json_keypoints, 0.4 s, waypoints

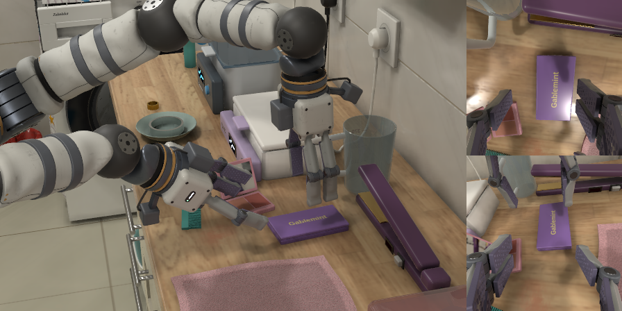R 476 250 67, 40 72 -57, 77 -60 -20, 76. L 532 338 75, 3 7 -100, 79 -61 -2, 76. Camera 985 -566 641, -48 75 -46, 85 53 -3
{"right": {"points": [427.9, 164.2, 135.3, 438.9, 278.9, 76.6, 513.3, 221.2, 56.9]}, "left": {"points": [528.9, 329.5, 194.5, 570.4, 308.1, 73.9, 494.2, 367.0, 75.7]}}

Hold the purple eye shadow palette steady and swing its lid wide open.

{"right": {"points": [440.5, 171.2, 124.2, 454.7, 286.5, 67.5, 527.0, 226.9, 45.9]}, "left": {"points": [537.8, 328.0, 178.1, 585.0, 304.6, 60.0, 510.8, 366.1, 57.5]}}
